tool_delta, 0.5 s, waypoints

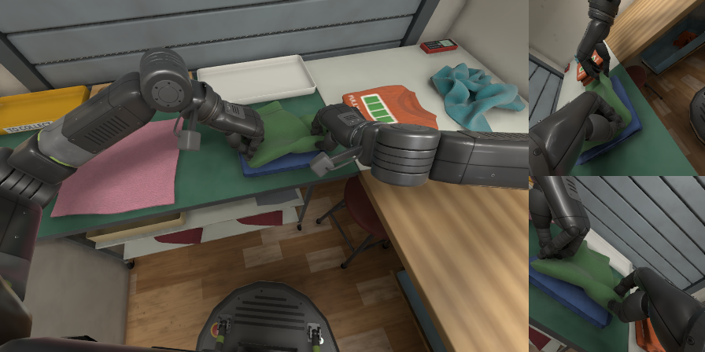R 117 396 331, -10 95 31, -27 -32 91, 2, tips 19 39 123, 21 58 126, 9 55 127, -12 48 121, -28 51 109. L -43 408 304, -1 100 0, -97 -1 -23, 0, tips 12 -53 120, 21 -46 124, 2 -50 125, -12 -47 122, -28 -49 109. Base. Head 5 50. Camera 1258, -1 86 52, 100 1 0

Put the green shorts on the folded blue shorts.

R505502505498501497499t502541475i499475488m496484492r500500500l500500500 L503505502501500500500t508468478i496522487m503511494l500500500 B500500500 E500500
